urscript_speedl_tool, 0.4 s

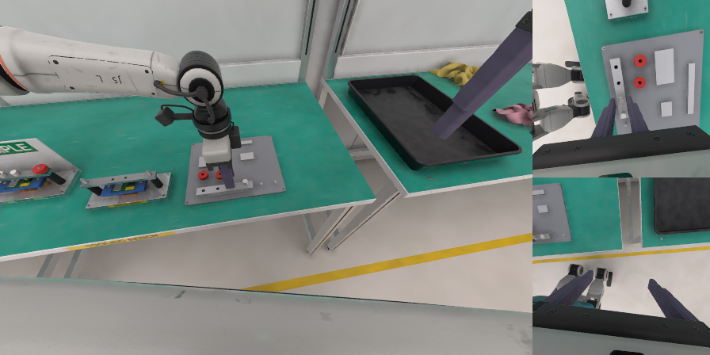R 317 158 198, 0 100 0, 100 0 -6, 128. L -99 389 279, 0 100 0, -16 0 99, 26. Base. Camera 444, 0 81 59, 100 0 0

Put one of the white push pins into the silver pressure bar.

speedl(in_tool([0.000, 0.000, 0.000, 0.00, 0.00, 0.00]), a=5) # right
rq_move(0) # right
speedl(in_tool([-0.001, -0.001, 0.032, 0.00, 0.00, 0.00]), a=5) # left
rq_move(203) # left
set_base([0.000, 0.000, 0.000])
